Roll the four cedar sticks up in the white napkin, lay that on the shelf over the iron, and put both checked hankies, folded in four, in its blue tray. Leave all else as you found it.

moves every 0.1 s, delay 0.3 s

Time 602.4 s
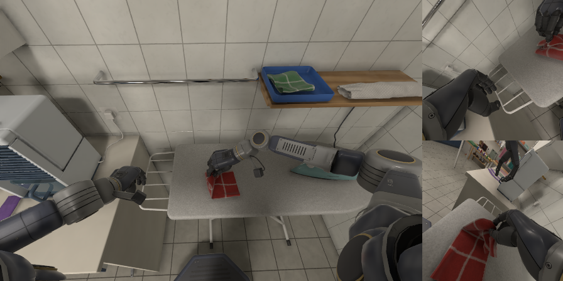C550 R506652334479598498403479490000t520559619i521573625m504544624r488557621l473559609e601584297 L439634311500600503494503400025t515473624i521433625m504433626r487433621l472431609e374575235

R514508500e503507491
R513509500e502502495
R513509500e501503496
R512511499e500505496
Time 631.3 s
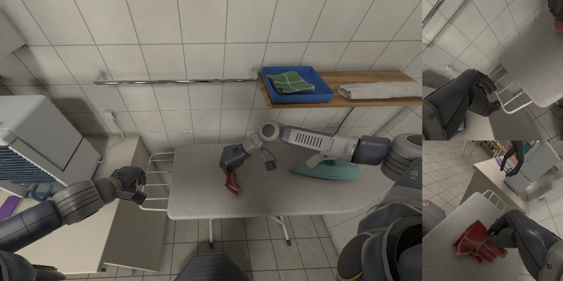C550 R519643334496600500401496490000t514541626i521556626m503554627r487547622l472549610e606570298 L439634311500600503494503400025t515473624i521433625m504433626r487433621l472431609e374575235

R513470499500509501500e514478485
R512469499501511501500e514478483
R512469498500512501500e512480482
R512468498500513502500e511478481
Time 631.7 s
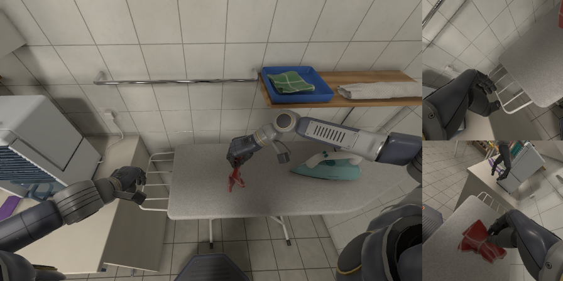C550 R525631334494600500400494499000t514541626i521556626m503554627r487547622l472549610e612564292 L439634311500600503494503400025t515473624i521433625m504433626r487433621l472431609e374575235

R512467497500513502500
R513466497500513501500
R513466497500513501500e507474477
R513465498500513501500e506476476
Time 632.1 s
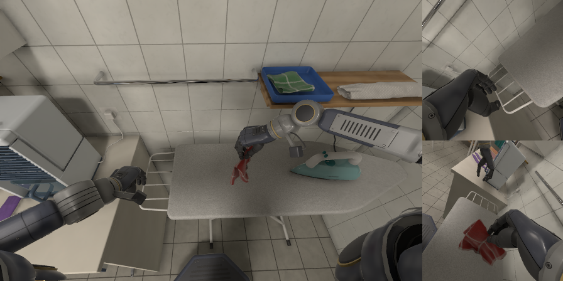C550 R530618334492600502402492518000t514541626i521556626m503554627r487547622l472549610e617555284 L439635311500600503494503400025t515473624i521433625m504433626r487433621l472431609e374575235

R513464498500514501500e506486476
R514464498501514501500e506492476
R515464499501513501500e506497478
R515463500501513502500e505504482
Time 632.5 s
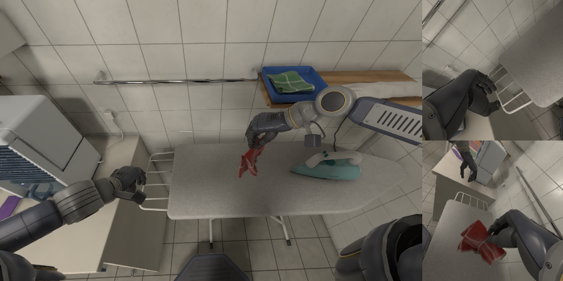C550 R536601334491600504408490538000t514541626i521556626m503554627r487547622l472549610e621543273 L439634311500600503494503400025t515473624i521433625m504433626r487433621l472431609e374575235

R515462502501514502500e505505484
R516460503502514502500e503501486
R516458504502514501500e502500491
R516459504501514501500e501501497
